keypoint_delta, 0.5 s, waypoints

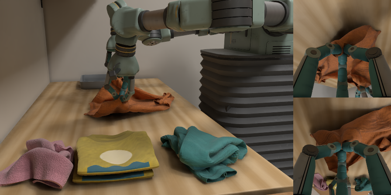R -110 171 1038, -2 99 -15, 93 -3 -36, 2, tips 0 -10 144, 8 4 143, -7 4 143. L -84 210 848, -14 95 27, -96 -6 -27, 2, tips 0 10 144, 8 -4 143, -8 -3 143. Base. Camera 289, 0 24 97, 100 0 0

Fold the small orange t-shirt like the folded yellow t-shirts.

R476508591489494467514491463t500519488i476486481m524487481 L500493488501495514493495511t500486492i483508489m517508489 B500500500
